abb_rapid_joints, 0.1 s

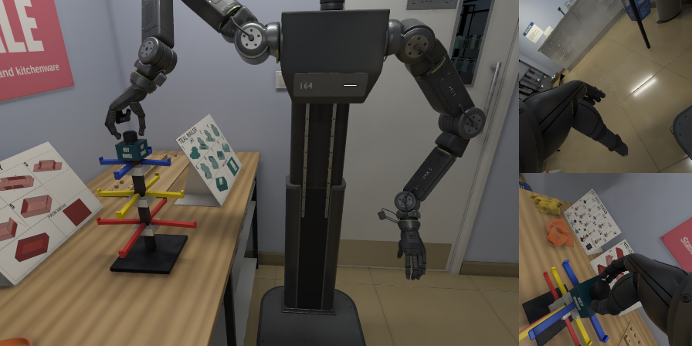R joints 16 136 -56 139 -131 45 -60, 273 -508 1176, 0 1 -100, 44 -90 -1, 40, tips 13 13 104, 20 66 105, 5 65 105, -9 34 55, -18 33 50. L joints -14 46 -67 82 -59 -39 123, 171 268 716, 0 0 -100, -100 0 0, 81, tips 13 10 103, 18 -89 104, 3 -90 105, -11 -90 102, -24 -88 86. Torso joints 916. Base. Camera 1001 -115 1386, -92 -8 -39, -8 100 -2
T_ROB_R: MoveAbsJ [16.1,135.7,-55.6,138.9,-131.3,44.6,-60.3], vmax, fine, tool0;
T_ROB_R: g_MoveTo 40.4;
T_ROB_R: Set_thumb [12.7,12.5,104.4];
T_ROB_R: Set_index [20.2,65.8,105.4];
T_ROB_R: Set_middle [5.4,65.3,104.7];
T_ROB_R: Set_ring [-8.7,34.2,55.0];
T_ROB_R: Set_little [-18.2,32.8,50.4];
T_ROB_L: MoveAbsJ [-14.4,46.2,-66.8,82.2,-58.5,-39.3,122.8], vmax, fine, tool0;
T_ROB_L: g_MoveTo 80.6;
T_ROB_L: Set_thumb [12.6,10.4,103.3];
T_ROB_L: Set_index [17.7,-89.0,104.3];
T_ROB_L: Set_middle [3.4,-89.5,105.3];
T_ROB_L: Set_ring [-10.6,-90.1,102.1];
T_ROB_L: Set_little [-23.7,-87.9,85.7];
Set_torso [916.5];
Set_base [0.0,0.0,0.0];

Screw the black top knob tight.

T_ROB_R: MoveAbsJ [26.7,137.5,-69.3,135.8,-141.5,21.0,-87.6], vmax, fine, tool0;
T_ROB_R: g_MoveTo 40.5;
T_ROB_R: Set_thumb [12.7,11.9,104.1];
T_ROB_R: Set_index [20.4,65.8,105.3];
T_ROB_R: Set_middle [4.9,65.5,104.7];
T_ROB_R: Set_ring [-8.7,34.2,54.5];
T_ROB_R: Set_little [-17.8,32.8,49.7];
T_ROB_L: MoveAbsJ [-14.3,46.0,-66.9,82.0,-58.6,-39.2,122.9], vmax, fine, tool0;
T_ROB_L: Set_thumb [12.6,10.3,103.3];
Set_base [-0.1,0.0,0.0];
